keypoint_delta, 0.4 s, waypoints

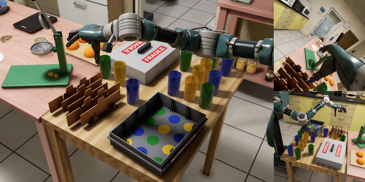R -189 568 913, -38 89 24, -84 -44 32, 96, tips 15 -12 123, 24 105 124, 6 106 125, -10 40 66, -22 39 60. Camera 832, 0 63 77, 100 0 0

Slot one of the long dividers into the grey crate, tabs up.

R501544512547491430555553488t500500500m499500500r500500501l500500500
